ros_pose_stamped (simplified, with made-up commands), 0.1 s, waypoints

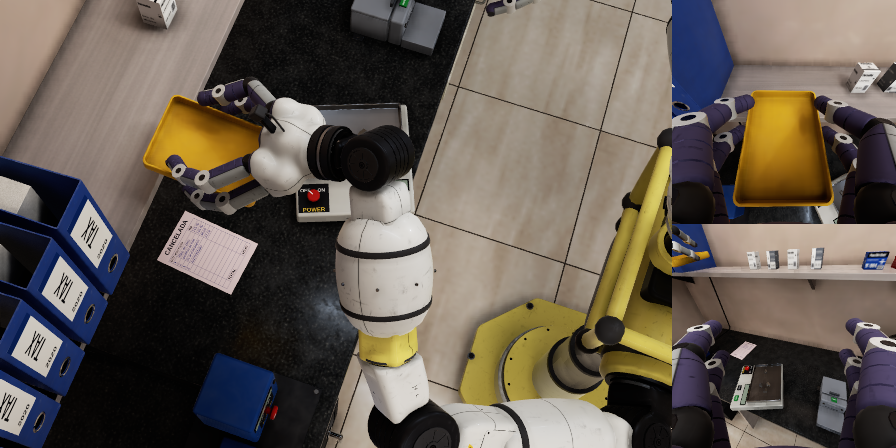R 627 -406 621, 88 42 -22, 42 -91 -3, 202, tips 29 -117 235, 29 116 235, -29 116 235, -29 -116 235. L 923 268 770, 89 5 -46, 6 -100 1, 98, tips 29 62 234, 29 -62 234, -29 -79 234, -29 78 235. Camera 480 778 2077, 13 -33 -93, -92 -40 1
right_pose: {position: {x: 0.6272, y: -0.4058, z: 0.6211}, orientation: {x: -0.764, y: -0.157, z: -0.608, w: 0.147}}
right_gripper: {position: 0.2017}
right_thumb: {thumb_x: 0.0295, thumb_y: -0.1166, thumb_z: 0.2346}
right_index: {index_x: 0.0295, index_y: 0.1164, index_z: 0.2347}
right_middle: {middle_x: -0.0295, middle_y: 0.1164, middle_z: 0.2347}
right_ring: {ring_x: -0.0295, ring_y: -0.1164, ring_z: 0.2347}
left_pose: {position: {x: 0.9233, y: 0.2681, z: 0.7703}, orientation: {x: -0.854, y: -0.026, z: -0.519, w: 0.012}}
left_gripper: {position: 0.0979}
left_thumb: {thumb_x: 0.0295, thumb_y: 0.0618, thumb_z: 0.2344}
left_index: {index_x: 0.0295, index_y: -0.0617, index_z: 0.2344}
left_middle: {middle_x: -0.0295, middle_y: -0.0794, middle_z: 0.2341}
left_ring: {ring_x: -0.0295, ring_y: 0.0785, ring_z: 0.2345}

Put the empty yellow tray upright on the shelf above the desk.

right_pose: {position: {x: 0.6274, y: -0.4061, z: 0.6205}, orientation: {x: -0.764, y: -0.158, z: -0.608, w: 0.149}}
left_pose: {position: {x: 1.0000, y: 0.2730, z: 0.7689}, orientation: {x: -0.845, y: -0.025, z: -0.534, w: 0.014}}
left_gripper: {position: 0.0969}
left_thumb: {thumb_x: 0.0295, thumb_y: 0.0613, thumb_z: 0.2344}
left_index: {index_x: 0.0295, index_y: -0.0613, index_z: 0.2342}
left_middle: {middle_x: -0.0295, middle_y: -0.0125, middle_z: 0.2221}
left_ring: {ring_x: -0.0295, ring_y: 0.0125, ring_z: 0.2225}
